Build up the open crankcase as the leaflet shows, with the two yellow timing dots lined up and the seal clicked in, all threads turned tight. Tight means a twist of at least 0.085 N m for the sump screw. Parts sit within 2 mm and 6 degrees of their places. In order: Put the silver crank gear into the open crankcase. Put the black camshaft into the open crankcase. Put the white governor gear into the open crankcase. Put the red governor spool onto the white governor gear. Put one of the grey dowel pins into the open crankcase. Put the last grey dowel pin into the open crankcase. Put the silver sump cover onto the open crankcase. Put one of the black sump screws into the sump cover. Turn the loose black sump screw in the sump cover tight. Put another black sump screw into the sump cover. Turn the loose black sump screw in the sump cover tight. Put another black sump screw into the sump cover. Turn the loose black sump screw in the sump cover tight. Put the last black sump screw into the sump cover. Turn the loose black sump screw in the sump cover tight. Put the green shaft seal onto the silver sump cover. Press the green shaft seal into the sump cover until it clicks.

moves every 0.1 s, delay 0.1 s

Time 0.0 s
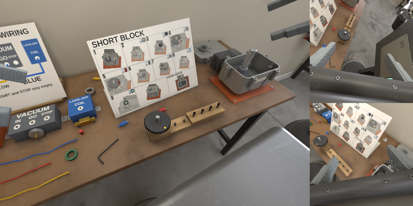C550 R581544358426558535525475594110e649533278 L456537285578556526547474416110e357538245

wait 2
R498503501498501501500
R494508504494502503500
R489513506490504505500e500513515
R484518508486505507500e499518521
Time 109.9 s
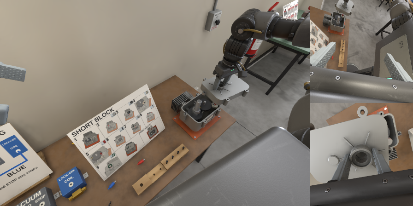C550 R579631383500600500412500452048e616544337 L456536285578557526547474416110e358537245

R459501488500489499500e480496514
R466503490500491499500e483499512
R474505493500493499500e486502510
R484506496500496500500e492502506
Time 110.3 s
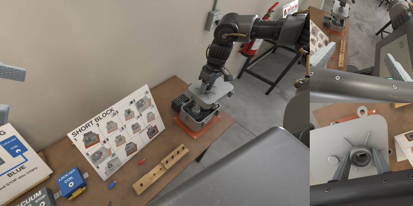C550 R563633379500600499420500439048e609544343 L456537285578557526547474416110e358538245

R493505498501498500500e495501503
R499502498e498500501
Re500499500
hold
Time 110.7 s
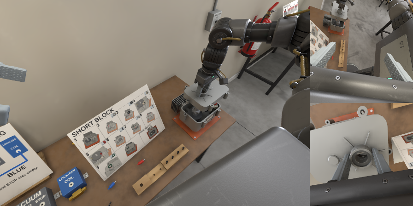C550 R560636378500600499422499437048e606545345 L456537285578557526547474416110e357538245

hold
hold
hold
R501497500
hold
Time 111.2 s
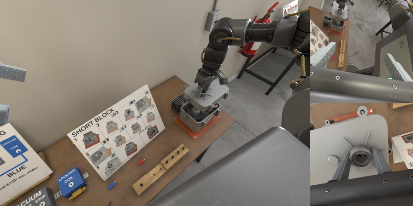C550 R560636378500600500422499437048e606545345 L456537285578557526547474416110e358538245

hold
R500497499
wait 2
R501501499
R502506498501500499500
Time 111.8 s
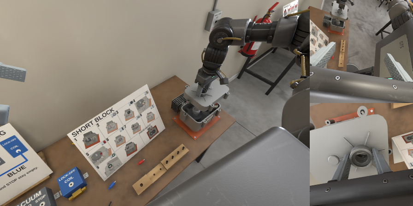C550 R560636378500600500422500437048e606545345 L456537285578557526547474416110e358538245

R502513498
R501518499
R500519499
R500516499
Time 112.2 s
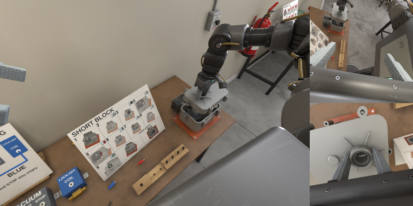C550 R561642377500600500422500437048e606548345 L456537285578557526547474416110e357538245

R500512500
R499510499
R500511499
R500514499e496505502 Le500500500
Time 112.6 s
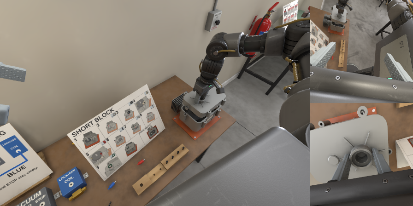C550 R561649377500600500422500437048e605552346 L456537285578557526547474416110e358538245

R500514500501501499500e495503502
R500513499
R500511499501500499500
R500508499
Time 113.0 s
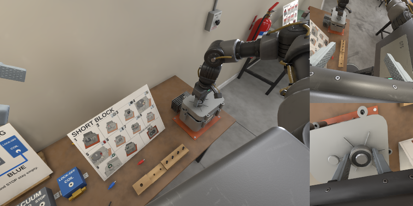C550 R561656377500600500422500438048e603554347 L456537285578557526547474416110e357538245

R500506499
R500504499
R500502499
hold
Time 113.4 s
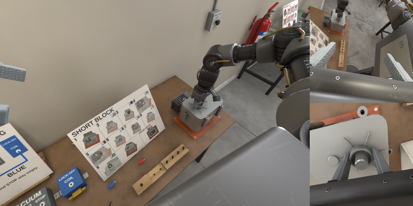C550 R561661377500600500422500438048e602557347 L456537285578557526547474416110e358538245

hold
hold
hold
hold
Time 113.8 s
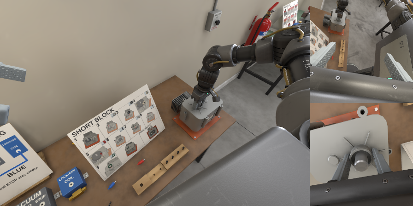C550 R561661377500600500422501438048e602557348 L456537285578557526547474416110e358538245

hold
R501500500500500500511
hold
hold
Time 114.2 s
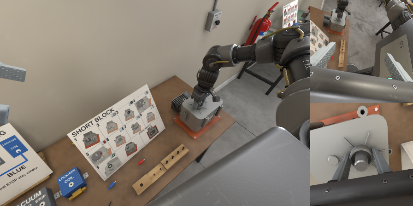C550 R561661378500600500422500438048e602557348 L456537285578557526547474416110e358538245

R500500500
R500498500
R500492500
R500483499500499500466
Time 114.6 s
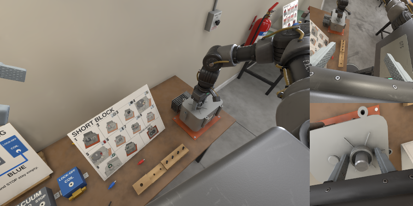C550 R561661378500600500422501437059e602557348 L456537285578557526547474416110e358538245

R499471498501497500500
R498464497503491500500
R496471493508475499500e513483492
R493482488512460497500
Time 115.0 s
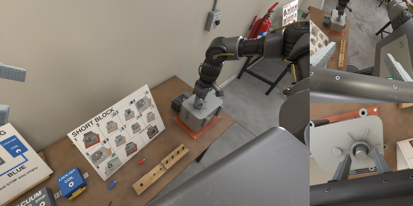C550 R561650377500600503426502433041e605552346 L456537285578556526547474416110e358538245

R490491484513453494500
R489495483512452492500
R488499481510452491500e499500502
R486502478508451489500e494498503
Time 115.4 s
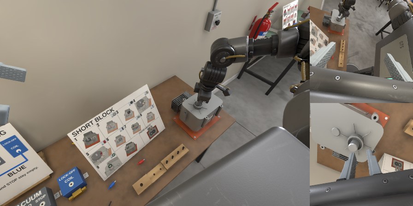C550 R557644371500598521483521404025e609549343 L456537285578557526547474416110e357538245

R484505475506452488500
R483508472504451487500
R483512471502451487500
R483514470501451487500
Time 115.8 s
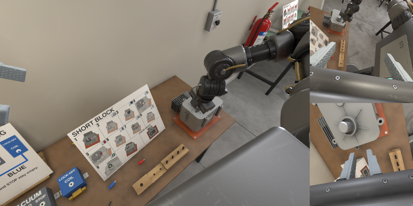C550 R550646361498596529555526420025e605550346 L456537285578557526547474416110e358538245

R485516471500452487500e476509512
R487517473499451487500e478510510
R488519475498451487500e481514509
R490520476497451488500e483515506
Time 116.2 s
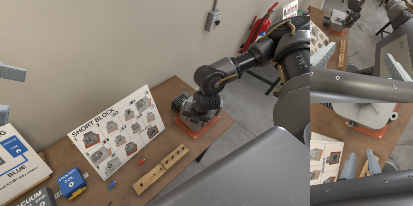C550 R544653348496596527597510479025e595554351 L456537285578557526547474416110e358538245

R492521478495451489500
R494522480494451489500e494520502
R495522481492451491500e497522498
R497524482491453492500
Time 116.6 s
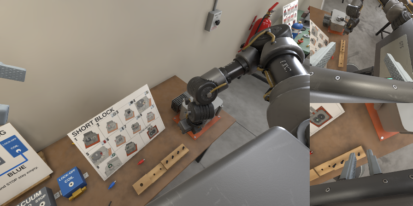C550 R540662339496598517586494551025e589562353 L456537285578557526547474416110e358538245

R498526484491457494500
R498526487492464496500
R499521492495476498500
R499515496497488500500
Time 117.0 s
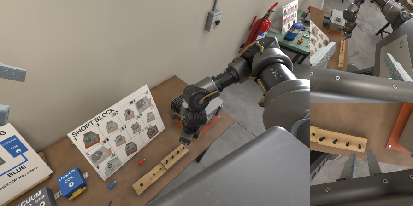C550 R539673332500600503538498592025e586570353 L456537285578557526547474416110e358538245

R500508499499496500500
R500502499
hold
hold
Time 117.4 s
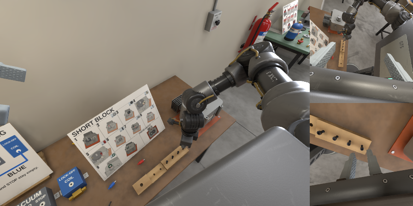C550 R538678331500600500528500596025e585573352 L456537285578557526547474416110e358538245

R502505500
R503512500
R503519500
R502523500e498513497
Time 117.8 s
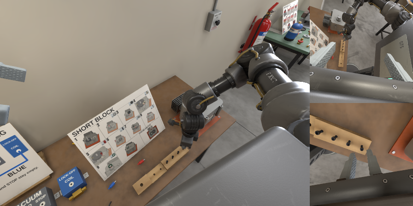C550 R539680331500600500528500596025e585575352 L456537285578556526547474416110e358538245

R501520500e498510498
R500513500500500501500e499507498
R500507500
hold
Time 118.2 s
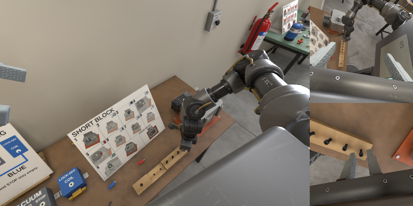C550 R540688331500600500528500596025e584579351 L456537285578557526547474416110e358538245

hold
hold
R500500500500500500475
hold
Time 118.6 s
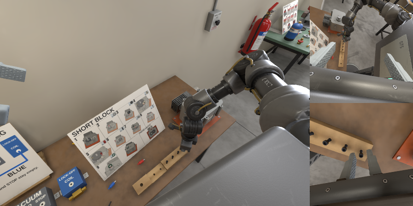C550 R540689331499600500528500596025e584580351 L456537285578557526547474416110e358538245

hold
hold
hold
hold
R500496500
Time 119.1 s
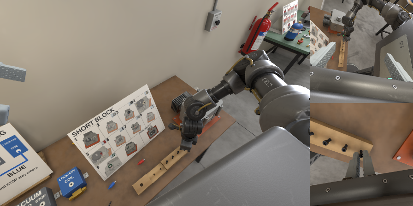C550 R540689331499600500528500596009e585580351 L456537285578557526547474416110e358538245

R499489500
R500480500500499500500
R501471501501499500500
R503463507505494500500
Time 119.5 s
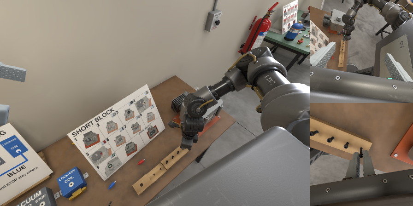C550 R540682331499600500527500596009e585577351 L456537285578556526547474416110e358538245

R507457516511486500500
R510452524514480500500
R512448528514476498500e521463498
R515446528510475496500e523459494
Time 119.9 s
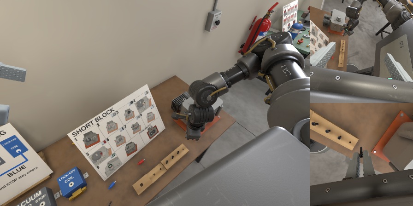C550 R543663339497599516506484599009e592565351 L456537285578556526547474416110e358538245

R518446526505475494500e528459489
R526456526500475493500
R538470528494473492500
R544487527489474493500
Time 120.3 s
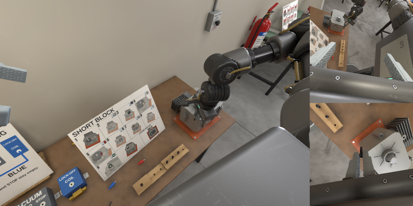C550 R553643350498598520467481592009e606549346 L456537285578556526547474416110e358538245

R543501524486477496500
R532510517488484498500
R518513510493491499500
R506510504497495499500
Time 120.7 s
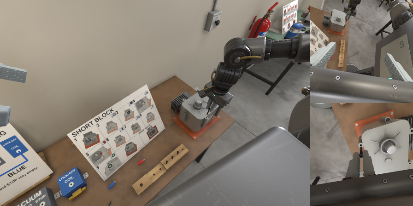C550 R568644359499600501441499581009e618549336 L456537285578557526547474416110e357538245

R501504501
R500500499500500500500
hold
hold
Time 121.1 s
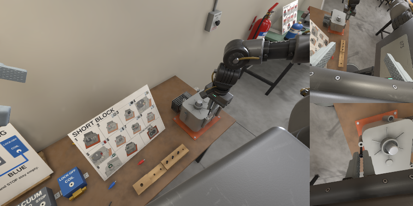C550 R569646359500600500439500579009e619550337 L456537285578556526547474416110e358538245

hold
hold
R499500501
hold
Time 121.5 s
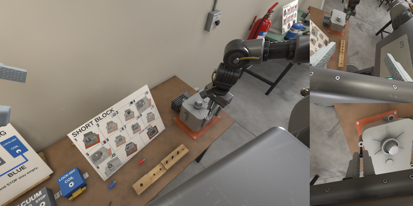C550 R569646359500600500439500579009e618550336 L456537285578557526547474416110e357538245

hold
hold
R500502499500495500500
R500503499500490500500
R500507499500484501500
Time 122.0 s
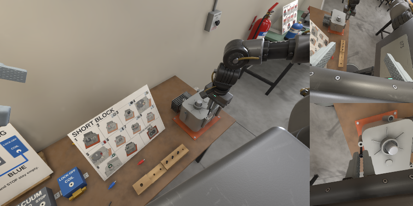C550 R569646360500600500437500577009e618550337 L456537285578557526547474416110e357538245

R501510499500481501500
R501512499500487500500
R500513500500494500500e497502503
R500513500e496502503
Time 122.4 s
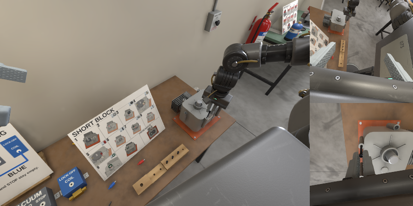C550 R569650359499600499421500561009e618551337 L456537285578557526547474416110e358538245

R500514500e496503503
R500517500
R500519500
R500516500
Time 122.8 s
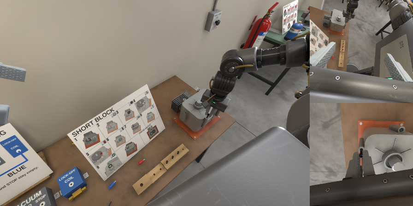C550 R569656359499600499420500560009e616553339 L456537285578557526547474416110e358538245

R500510500
R500505500
hold
hold
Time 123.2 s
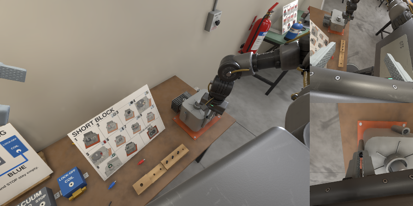C550 R569661360499600499420500560009e614555340 L456537285578556526547474416110e358538246

hold
R500502499500525500500
R500501500500550500500
R500501500499559501500
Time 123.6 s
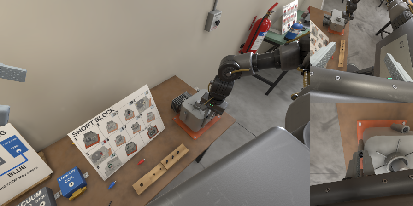C550 R569661360499600500429500570009e615555340 L456537285578556526547474416110e358538246

R500501500500560501500e503501498
R500501500500561500500
R500501500499561500500
R500501500499560500500
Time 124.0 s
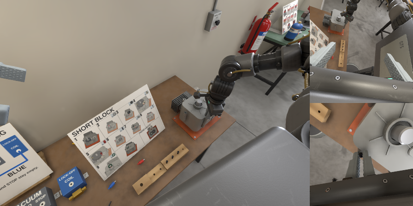C550 R569661360499600501510500599009e615556339 L456537285578557526547474416110e358538246

R500501500500560500500
R500501500500560500500e500501500
R500501500500561500500
R500501500499561500500
